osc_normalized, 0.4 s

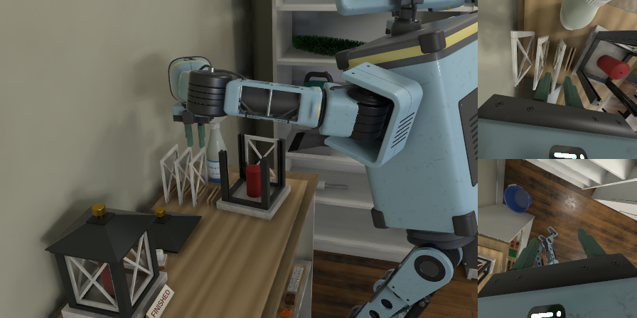R 301 -503 339, 0 0 -100, -50 -87 0, 77. L 562 279 202, -1 1 -100, -90 -43 1, 26. Base. Camera -410 1116 783, 62 -65 -45, -74 -67 -5

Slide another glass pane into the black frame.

[0.000, 0.000, 0.000, 0.000, 0.000, 0.000, -0.39, -0.006, 0.003, -0.181, -0.021, -0.023, -0.001, 0.52, 0.000, 0.000, 0.000]
